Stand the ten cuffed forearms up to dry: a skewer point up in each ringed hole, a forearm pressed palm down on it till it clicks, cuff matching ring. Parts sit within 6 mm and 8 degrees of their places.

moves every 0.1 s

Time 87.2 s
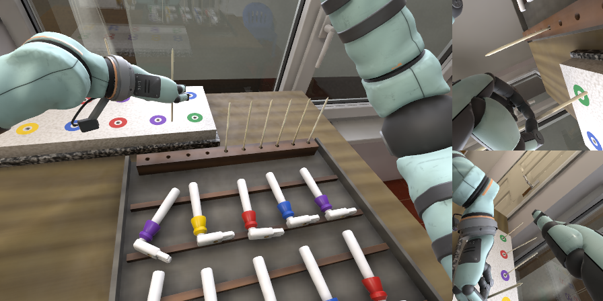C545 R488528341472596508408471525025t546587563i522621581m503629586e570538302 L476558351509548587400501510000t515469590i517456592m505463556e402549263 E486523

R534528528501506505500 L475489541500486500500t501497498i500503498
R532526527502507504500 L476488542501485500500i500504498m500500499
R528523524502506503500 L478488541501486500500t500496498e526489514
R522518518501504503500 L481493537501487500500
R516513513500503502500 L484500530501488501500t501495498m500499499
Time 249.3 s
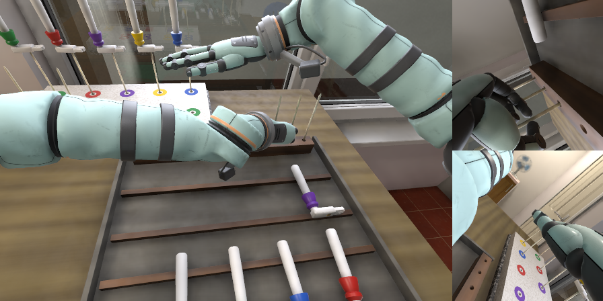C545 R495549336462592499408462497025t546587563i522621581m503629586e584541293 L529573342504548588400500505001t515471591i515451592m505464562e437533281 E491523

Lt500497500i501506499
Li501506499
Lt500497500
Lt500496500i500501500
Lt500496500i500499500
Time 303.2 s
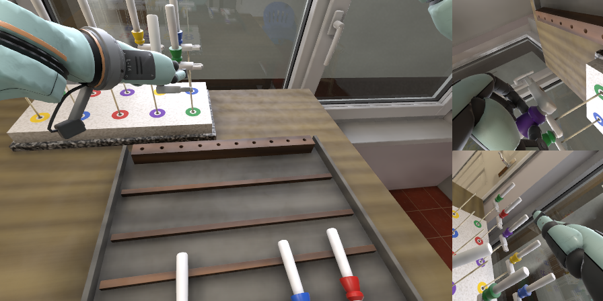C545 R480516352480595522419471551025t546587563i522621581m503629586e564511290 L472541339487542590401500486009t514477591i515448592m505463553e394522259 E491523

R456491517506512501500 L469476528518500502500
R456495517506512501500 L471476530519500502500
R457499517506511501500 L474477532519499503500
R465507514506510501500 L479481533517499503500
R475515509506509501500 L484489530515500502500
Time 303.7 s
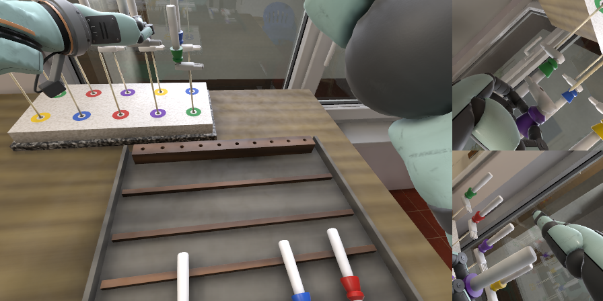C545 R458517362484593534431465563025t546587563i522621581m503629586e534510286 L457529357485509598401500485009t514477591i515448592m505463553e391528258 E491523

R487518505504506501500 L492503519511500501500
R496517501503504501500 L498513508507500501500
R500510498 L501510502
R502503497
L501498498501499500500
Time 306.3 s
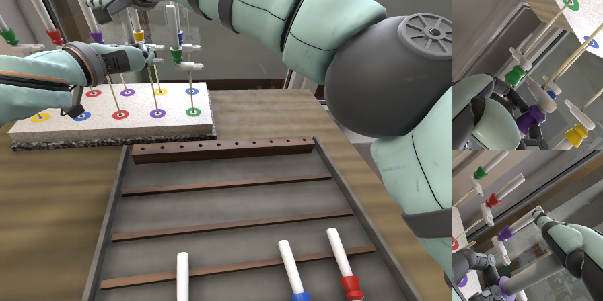C545 R453537365485592537435462566025t546587563i522621581m503629586e533518289 L456542362484502599401499484009t515477591i515447592m505463553e391544261 E491523

R502511498 L501503498
R502511499 L502501499
R502512501 L502499500
R502516502 L502499502
R502519504 L501500503499500500500
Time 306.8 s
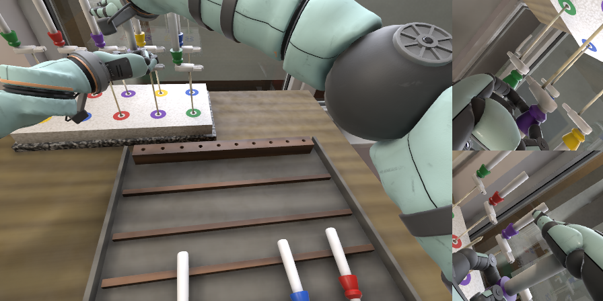C545 R453539366485591538435462566025t546587563i522621581m503629586e534519291 L456544363484501599401499484009t515477590i515447592m505463552e391547262 E491523

R501520505
hold
hold
hold
R501502503500500500500 L501501503
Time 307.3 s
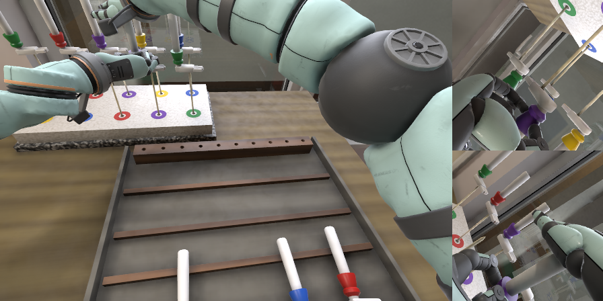C545 R453540366485592537434463566025t546587563i522621581m503629586e533521292 L456545364484502599401499484009t515477590i515447592m505463552e391547264 E491523

hold
R500503502 Li502509495
hold
hold
R502503500503500500500 L501500500i501508496
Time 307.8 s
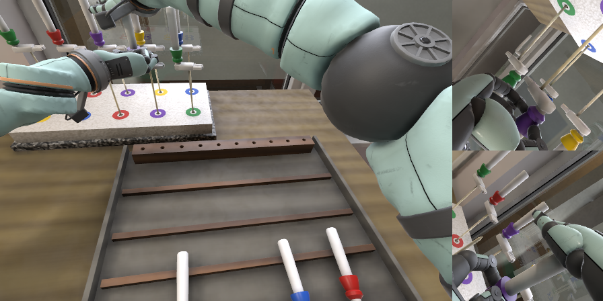C545 R453539365485592536435464566025t546587563i522621581m503629586e533519290 L456544363484502599401500484009t514477590i515447591m505463552e391546262 E491523

R503500499504500500500
R506490495 L500501500500500499500
R508479492 L499502499
R507472493 L499502498500500499500
R503475495 L499502497500499499500
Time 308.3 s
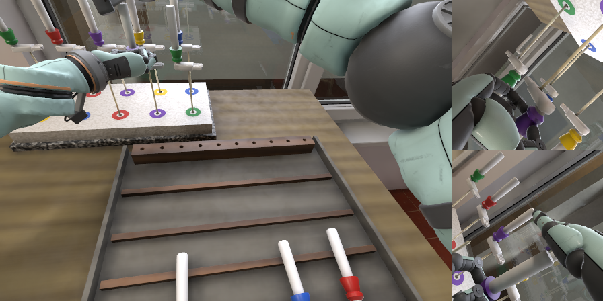C545 R455531363485591539435462565025t546587563i522621581m503629586e537515289 L455544362484502599401501484009t513477590i515447592m505463552e391547261 E491523

R501485498 L499502498
hold
hold
hold
hold
R502499498
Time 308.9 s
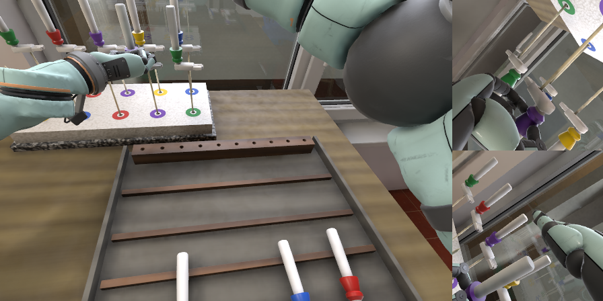C545 R455528363485591539435461565025t546587563i522621581m503629586e536514288 L455545362483502599401502483009t513477590i515447592m505463552e391548261 E491523

R506498493499499500500 Lt500498499i501505498
R513495485497496500500 L502501498t499500500i500501500
R521491476495494500500e532492504 L502500498t500501500i500499500
R526489468493492500500e540489501 L501500498t500502500i500498500
R529488464492490499500 L499499498t500503500i500498499
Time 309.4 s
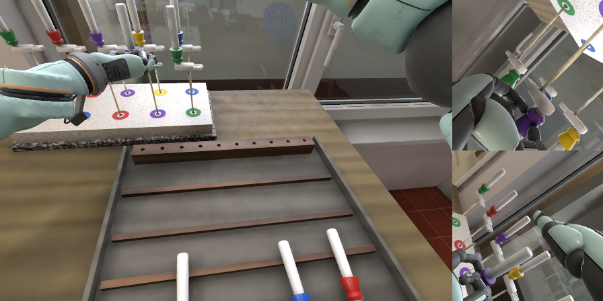C545 R463525353482593532429466562025t546587563i522621581m503629586e550509289 L455545362483502599401502483011t513478591i515445592m505463552e390548260 E491523

R530488462492490499500 L498499498t500503500i500497500
R529488464492490499500 L500499496t500504500i499494500m500501504
R525489468492491499500 L503499492t501503500m500501506
R521491473493493499500 L504499485m500501506
R516493478495495500500 L503499478m500500505
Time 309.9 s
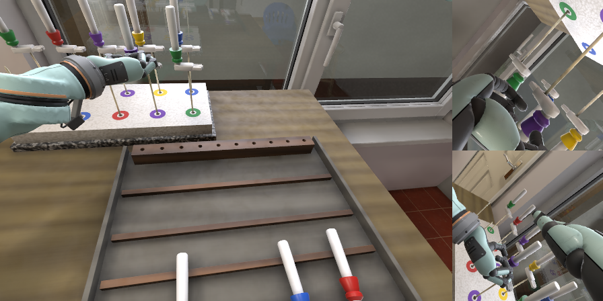C545 R477520335480597516419474553025t546587563i522621581m503629586e569507288 L455545358483502599401502483018t513483591i514439592m505464558e388548259 E491523

R511494485496496500500 L508499470496500499500m500500504
L517499460489501499500
L526501456484502499500
L533503457481502499500
R501499499 L537503461481502499500
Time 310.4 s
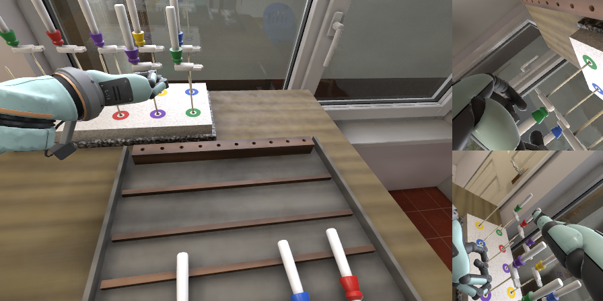C545 R479519332480597512417476551025t546587563i522621581m503629586e572507287 L464546340485520597401501485019t514483591i514439592m505464562e386540256 E491523

L540504463481502499500
L541504464481502499500
L541504465481502498500
L542504465481502498500e528481519
L542505466481502499500
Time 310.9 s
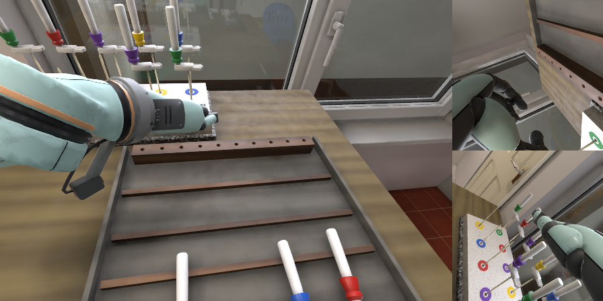C545 R479519332480597512417476551025t546587563i522621581m503629586e571507287 L488551318490556582401498489019t514483591i514439592m505464562e398530265 E491523

L542505466482502499500
L542505467482502498500
L542506468481502498500
L542506468481502498500
L542506468482502499500
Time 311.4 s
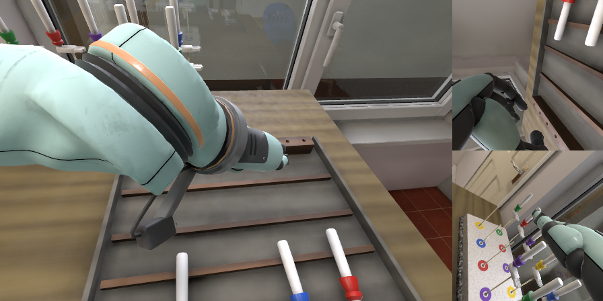C545 R479519332480597512417476551025t546587563i522621581m503629586e571507287 L511556299493581558400497492019t514483591i514439592m505464562e418522274 E491523

L542508468482502499500
L541509469482502498500
L541510470482502497500
L541512470482502498500
L540514470482502498500
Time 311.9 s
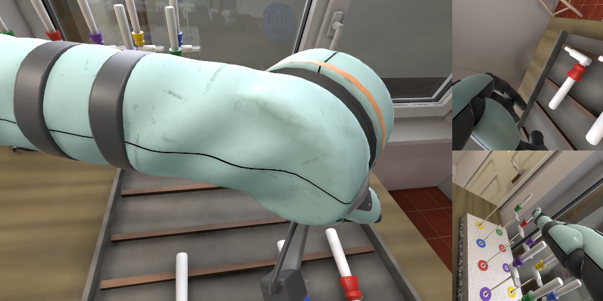C545 R479519332480597512417476551025t546587563i522621581m503629586e571507287 L532562283496595530400498496019t514483591i514439592m505464562e441522279 E491523

L536517473483501498500
L531521477484501498500
L521523484488501498500m500500501
L510523492493501498500
L502517497496501498500
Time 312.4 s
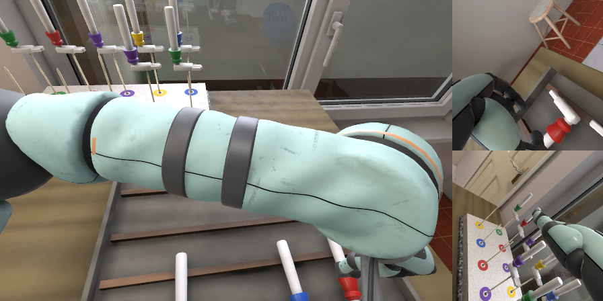C545 R479519332479597512417476551025t546587563i522621581m503629586e571507287 L549575270499600501400499499019t514483591i514439592m505464562e454532280 E491523

L499507499
hold
hold
hold
hold
L499498499
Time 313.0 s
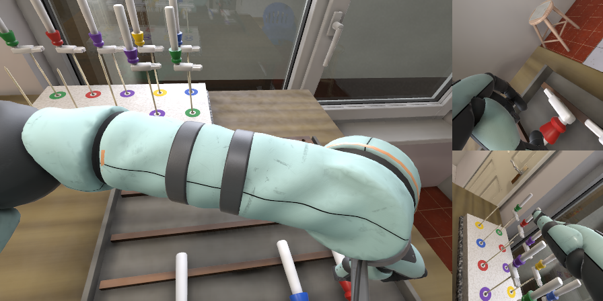C545 R479519332479597512417476551025t546587563i522621581m503629586e571507287 L549577270500600500400500499019t514483591i514439592m505464563e454535281 E491523

R497499499 L498498499
R496499499 L497498499
L497499499
hold
hold
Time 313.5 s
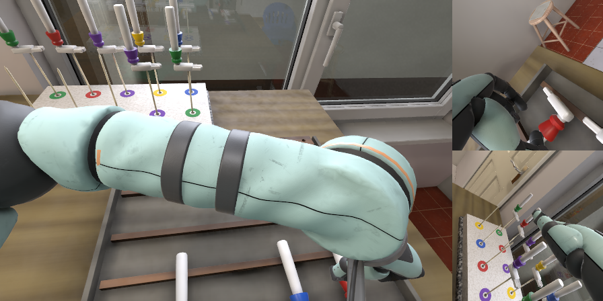C545 R479519332479597512417476551025t546587563i522621581m503629586e570507287 L549577270500600500400500499019t514483591i514439592m505464563e453535281 E491523

L500500499
L500509498
L501518498500499500500
L501519499
L500516499
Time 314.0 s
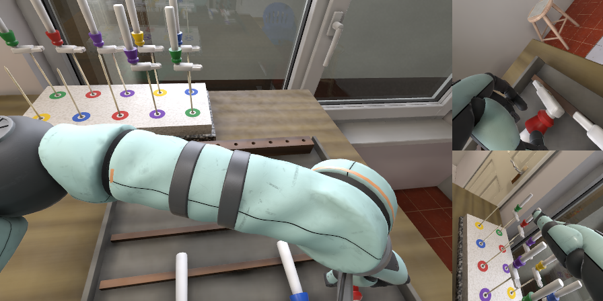C545 R479519332479597512417476551025t546587563i522621581m503629586e570507287 L549585270500600500400500498019t514483591i514439592m505464563e454539281 E491523

L500512498
L499507498
L499502499
hold
L499500499
Lm500499501
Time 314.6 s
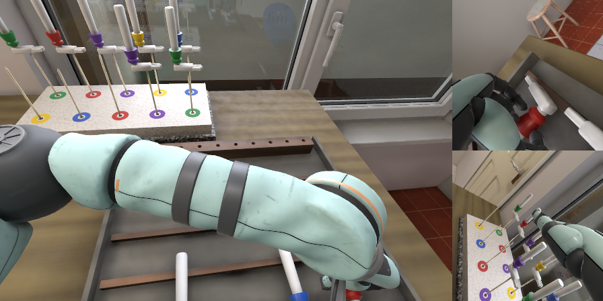C545 R479519332479597512417476551025t546587563i522621581m503629586e570507288 L549588270500600500400500499019t514483591i514439592m505464562e454542281 E491523

Lt500497500i500503500
Lt501495500i501505500m500500501
L499500499i501505500
R499498499 Li501505500
Lt500502500i501505500
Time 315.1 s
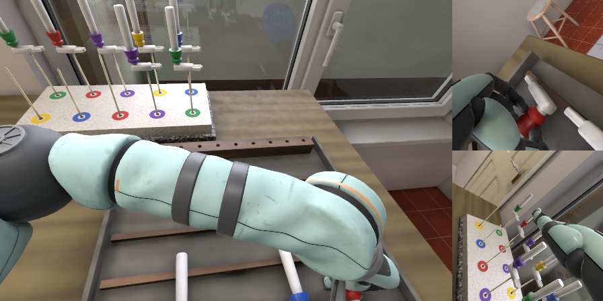C545 R479519332479597512417476551025t546587563i522621581m503629586e570507288 L549588270500600500400500499013t514480591i515444592m506463561e454542281 E491523

Li500505500
Li500505500
Lt500497499i500502499m500500501
Lt500493498i501505497m500500499
Lt501490497i502507496m500500497
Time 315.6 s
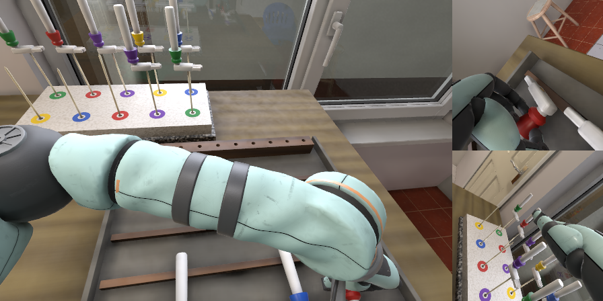C545 R479519332479597512417476551025t546587563i522621581m503629586e570507288 L549588270500600500400500499011t514480591i515449592m506463561e454542281 E491523

hold
Li501506497m500500497
L500499499m500500497
Lt500494497
Li501508496m500500497
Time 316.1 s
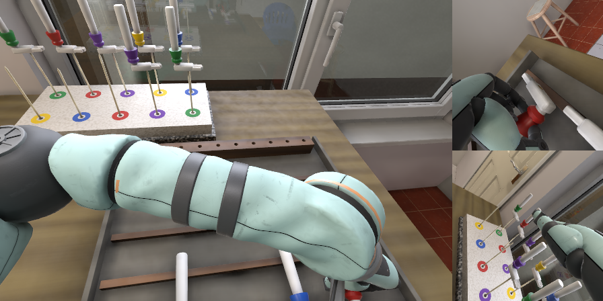C545 R479519332479597512417476551025t546587563i522621581m503629586e570507287 L549588270500600500400500499009t515477591i515448591m506463557e454542281 E491523

hold
hold
R509508501501495501500 L500484499i501507497m500499498
R519519504501490503500 L498469500502500500500
R527526507501486504500 L490462507508500501500
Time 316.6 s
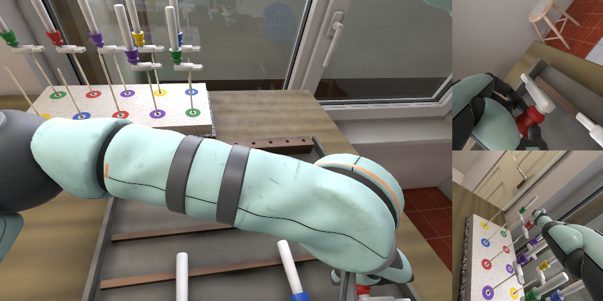C545 R484525334475596511413473542025t546587563i522621581m503629586e575512289 L548579271500600503400500499009t514477591i515447591m506462553e453537281 E491523

R530531509501484504500e527537506 L481461514514499501500
R531532509501483504500e524537504 L471467521516499501500
R530532509501483504500e521538502 L463474527517499502500
R529531509501484504500 L460480531517499502500
R527528508501485504500 L460484532517499502500
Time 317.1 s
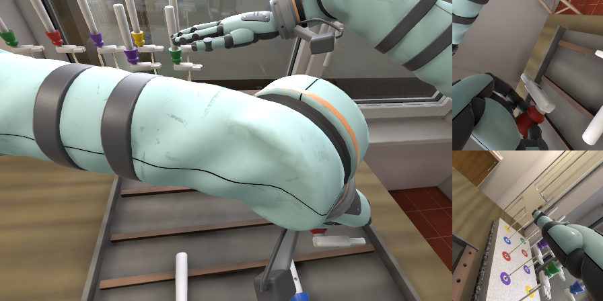C545 R501543339465594504407465513025t546587563i522621581m503629586e589531290 L530564286497594534400499497009t514477591i515447591m506462553e438524279 E491523

R522522506501487503500 L459486532518498502500
R516516504501491502500 L459487532518498502500
R508508501500495501500 L459488532517499502500
R501502499 L459488532517499502500
L459489532518499502500
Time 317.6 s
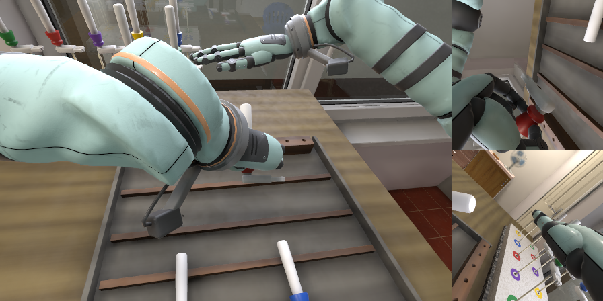C545 R506549340461592501408461501025t546587563i522621581m503629586e591539290 L508558305494578563400497493009t514477591i515447591m506462553e417524274 E491523

L459489533518499501500
L460488533517498501500
L461487532517498502500
L463488529516499502500
L467489525515499501500
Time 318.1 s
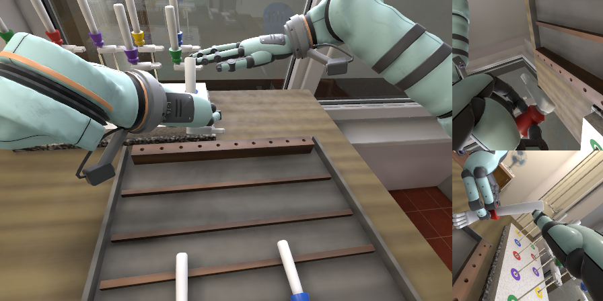C545 R506549341462592501408462501025t546587563i522621581m503629586e591539290 L488552323491557582400497491009t514477591i515447591m506462553e399531266 E491523

L475490520512499501500
L482492515508499501500
L490494508505499500500
hold
hold
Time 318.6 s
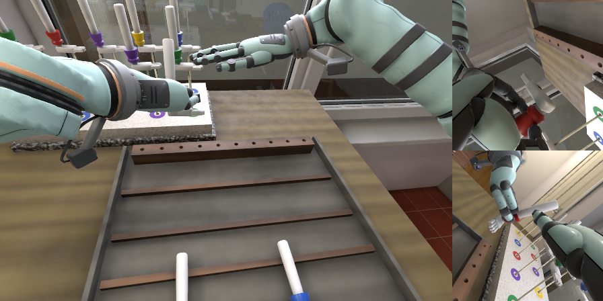C545 R506549341462592501408462501025t546587563i522621581m503629586e591539290 L480548330489545589401498489009t514477591i515447591m506462553e394533263 E491523

hold
hold
hold
R501498499 L502499498
hold
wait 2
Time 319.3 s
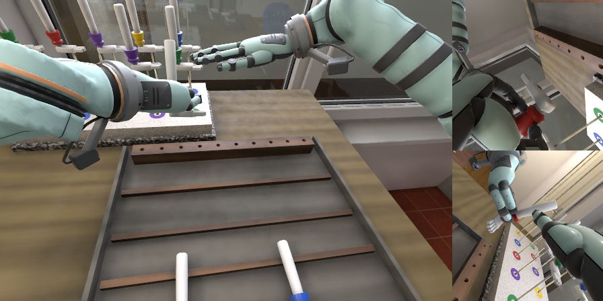C545 R507549341462592501408462501025t546587563i522621581m503629586e591539290 L480548330489545589401498489009t514477591i515447591m506462553e394534263 E491523

B500501500
B504509501
B510522501
R495499500500500499500 B514533501
B515534502
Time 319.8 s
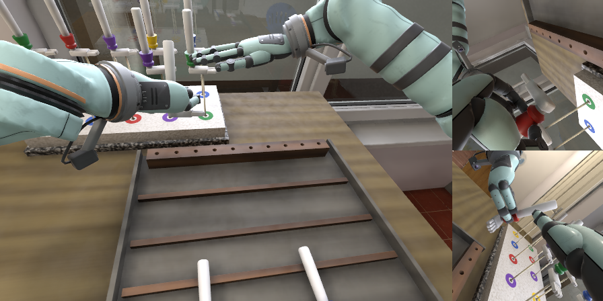C545 R506549341462592501408462501025t546587563i522621581m503629586e589539291 L479549330489545589401498489009t514477591i515447591m506462553e392534263 E491523

B511526501
hold
hold
hold
hold
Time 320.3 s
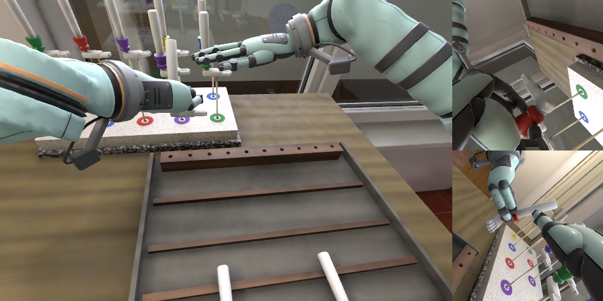C545 R507549340462592501408462501025t546587563i522621581m503629586e590539290 L481548330489545589401497489009t514477591i515447591m506462553e393534264 E491523

L494501501
hold
hold
hold
hold
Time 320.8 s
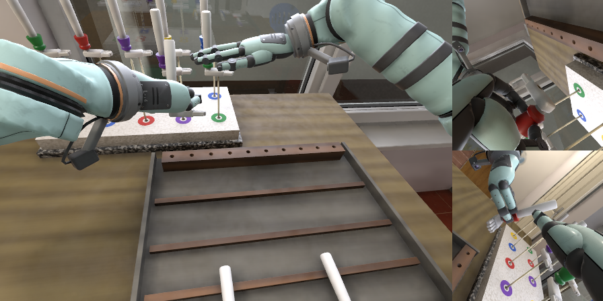C545 R507549341462592501408462501025t546587563i522621581m503629586e591539290 L480548330489545589401498489009t514477591i515447591m506462553e394534263 E491523

hold
R489491499501503500500 L488497501503500500500
R480482499501507499500 L476493503507500501500
R474472495502509499500 L468486506510499501500
R472464492502511499500 L465481511512499501500
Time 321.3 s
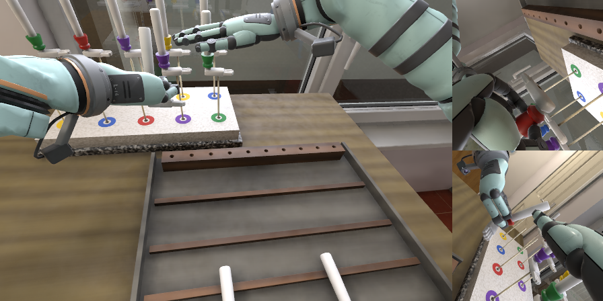C545 R500542340463593505408463509025t546587563i522621581m503629586e588534291 L471545332489537592401498488009t514477591i515447591m506462553e388534257 E491523

R473460492502513499500 L467476518513499501500
R473458494503514499500 L470473524514499501500
R471459496503513500500 L473474528514499501500
R469460499503513500500e471467498 L476475531514499501500
R466464504503514499500 L481481531513499501500
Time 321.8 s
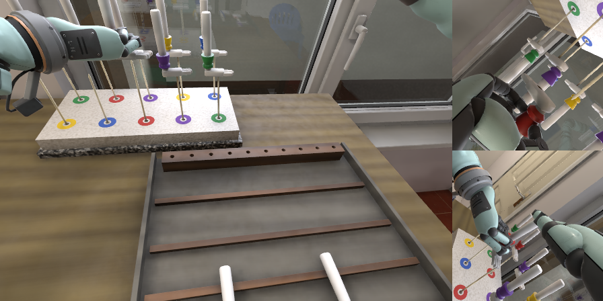C545 R482519339469593519413464533025t546587563i522621581m503629586e576517291 L454531348487510599401500487009t514477591i515447591m506462553e384535252 E491523

R464468509503515499500 L486490526511499501500
R461478514503515499500 L492504516507499501500
R458488519504515499500 L497513506504500500500
R458500521504515499500 L500509501
R461510521504515499500 L501502499501500500500
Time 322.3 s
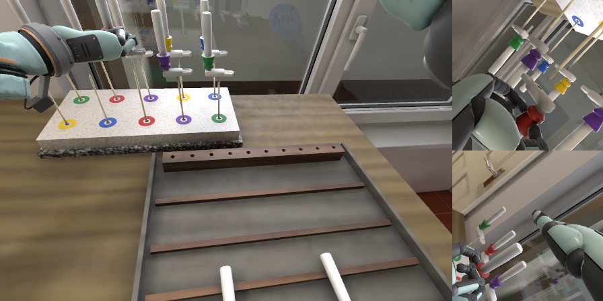C545 R460512350478593531424464554025t546587563i522621581m503629586e549506288 L451533355486500599401500486009t514477591i515447591m506462553e385542255 E491523

R469518518503514500500
R477523514503512500500
R487523508503509499500 Lt499495496
R495521503502506499500
R500512500501503500500
